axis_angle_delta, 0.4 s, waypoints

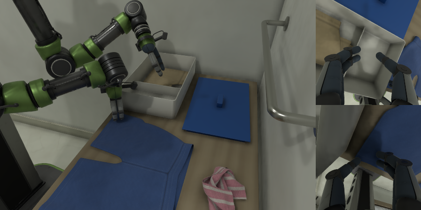R 356 280 28, -1 -1 -100, 68 -73 0, 35, tips 0 -27 146, 12 26 147, -12 26 147. L 447 470 142, 42 5 -91, 43 -89 15, 35, tips 0 27 146, 12 -26 147, -12 -26 147. Base. Camera 810 -286 574, -36 73 -58, 90 44 -1

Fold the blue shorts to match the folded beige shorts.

right position: -0.1 0.1 -1.0; rotation: 0.91 -0.42 -0.02 0.3; thumb: 0.0 0.0 0.0; index: 0.0 0.0 0.1; middle: 0.0 0.0 0.1
left position: 0.0 0.0 0.0; rotation: 0.40 0.68 -0.61 0.1; gripper: 3.6; thumb: 0.0 0.0 0.0; index: 0.0 0.0 0.0; middle: 0.0 0.0 0.0
base: 0.0 0.0 0.0
